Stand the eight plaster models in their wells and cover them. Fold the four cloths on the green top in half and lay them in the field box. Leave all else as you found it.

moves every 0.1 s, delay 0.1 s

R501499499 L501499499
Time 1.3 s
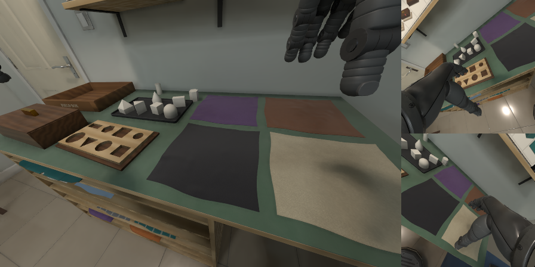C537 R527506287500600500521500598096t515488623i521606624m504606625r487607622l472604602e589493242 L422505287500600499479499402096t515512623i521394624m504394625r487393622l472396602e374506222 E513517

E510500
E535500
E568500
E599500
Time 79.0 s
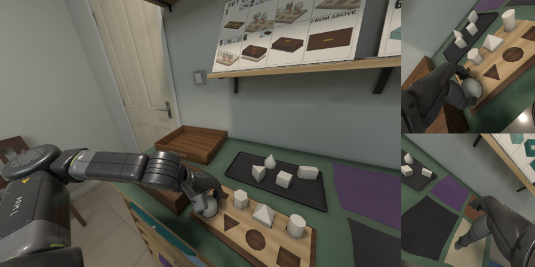C525 R615535256500600500556500583096t515488623i521606624m504606625r487607622l472604602e619533175 L496595322500600500424500434049t515486624i524423625m506422625r490458556l478458551e399544315 E534517

L499502500
L499501500
L500501499
L500502499
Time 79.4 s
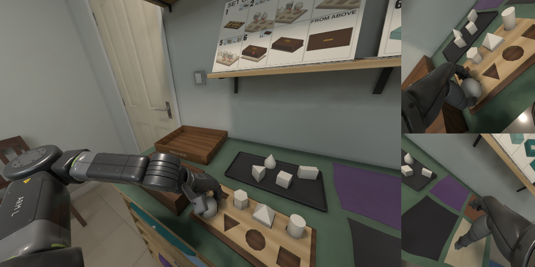C525 R615535256500600500556500583096t515488623i521606624m504606625r487607622l472604602e619533175 L496596322500600500424500434049t515486624i524423625m506422625r490458556l478458551e399544315 E534517

hold
L499502499
L499502499
L500502500
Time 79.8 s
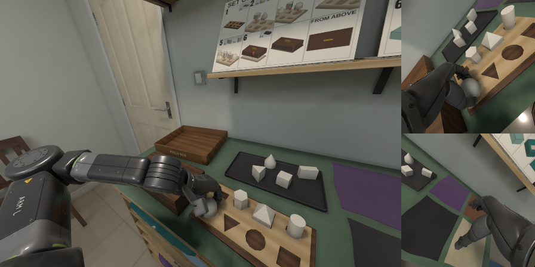C525 R615535256500600500556500583096t515488623i521606624m504606625r487607622l472604602e619533175 L496597322500600500424500435049t515486624i524423625m506422625r490458556l478458551e398545316 E534517

L500501500
L499502499t502482498i500508499m499509498r499499500
L499499500
hold
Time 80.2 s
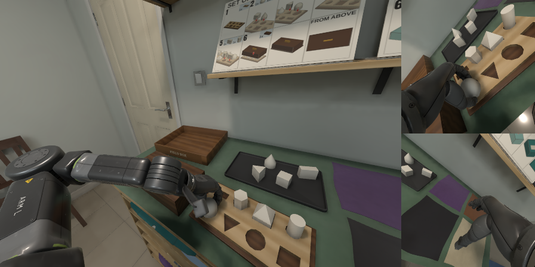C525 R615535257500600500556500583096t515488623i521606624m504606625r487607622l472604602e619533175 L496598322500600500424500435049t516486624i524423626m506422625r490457556l478458551e399545316 E534517

L500499500
L500499499
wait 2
Lt500491499i500504499m500504499
Lt499500500i500501500m500501500
Lt500501500i500499500m500499500
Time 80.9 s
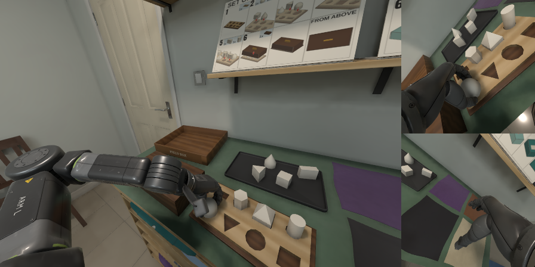C525 R615535256500600500556500583096t515488623i521606624m504606625r487607622l472604602e619533175 L496597322500600500424500435051t516488625i525423625m506422625r490457556l478458551e399545316 E534517

Lt500501500i500498500m500498500
Lt500502500i500498500m500498500
Lt500502500i500497500m500497500
Lt500507500i500491500m500493500r500502503l500501503
Lt500505500i499492500r501503504
Lr500502506l501502506
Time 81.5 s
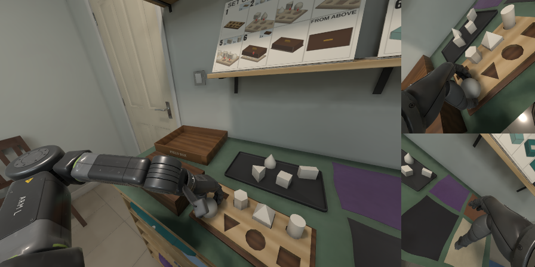C525 R615535256500600500556500583096t515488623i521606624m504606625r487607622l472604602e619533175 L496597322500600500424500435064t515493625i524414626m506414625r490459559l478459553e399545316 E534517

Lr500500504l501501503
Lr500500503l500500503
Lr500500502l500500502
Lr500500502
Lt500499500r500500502
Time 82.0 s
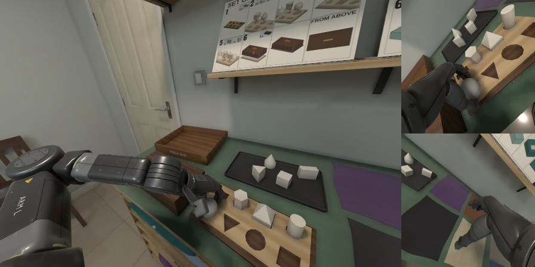C525 R615535256500600500556500583096t515488623i521606624m504606625r487607622l472604602e619533175 L496597322500600500424500435067t515494625i524413625m506413625r490459564l478460558e399545316 E534517

L499496500r500500502l501500501
L499490499
L500485499
L500482499l500501501
L499478500
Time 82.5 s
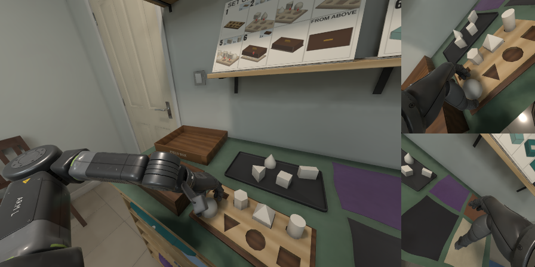C525 R615535256500600500556500583096t515488623i521606624m504606625r487607622l472604602e619533175 L496593322500600500424500435066t515494625i524413625m506413625r490460566l479460559e398543315 E534517

L499474500
L500477499
L500486499
L501492501
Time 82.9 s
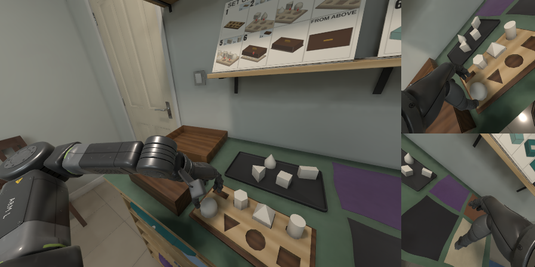C525 R615535256500600500556500583096t515488623i521606624m504606625r487607622l472604602e619533175 L496584322500600501424501435066t515494625i524413625m506413625r490460566l478461560e399541315 E534517

L502496502
L505498503
L507498504500499500500
L510498506
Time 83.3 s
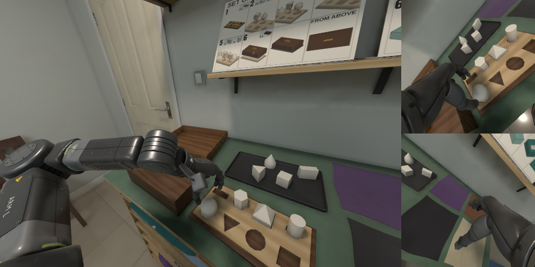C525 R615535256500600500556500583096t515488623i521606624m504606625r487607622l472604602e619533175 L498582323500600500424500435066t515494625i524413625m506413625r490460566l478461560e401539316 E534517

L512498509500499500500e512489505
L515498511500499500500
L517498512500499500500
L520498513500498500500
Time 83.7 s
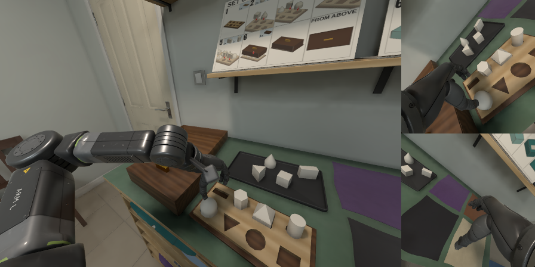C525 R615534256500600500556500583096t515488623i521606624m504606625r487607622l472604602e618533175 L503582327500600500426500433066t515494625i524413625m506413625r490460566l478461560e407534319 E534517

L523498516
L526498518500498500500
L528498519e529487509
L530498520501498499500
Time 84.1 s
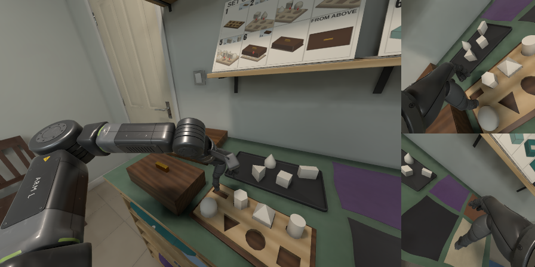C525 R615534256500600500556500583096t515488623i521606624m504606625r487607622l472604602e618533175 L514581335499600500428499431066t515494625i524413625m506413625r490460566l478461560e419530323 E534517

L531498522501497499500
L533499523500497499500
L535499525500497499500
L535499525500497500500e539496506
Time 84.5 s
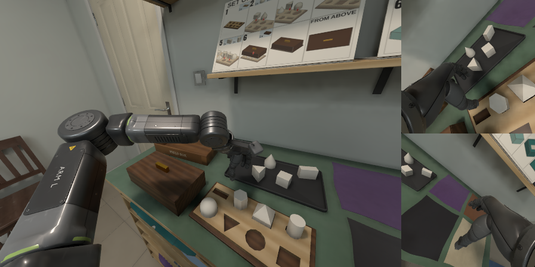C525 R615535256500600500556500583096t515488623i521606624m504606625r487607622l472604602e618533175 L528581345500600500430500428066t515494625i524413625m506413625r490460566l478461560e434528327 E534517

L535499525501497500500e539496504
L535498525501497499500e540499503
L535498524
L533499524500498499500
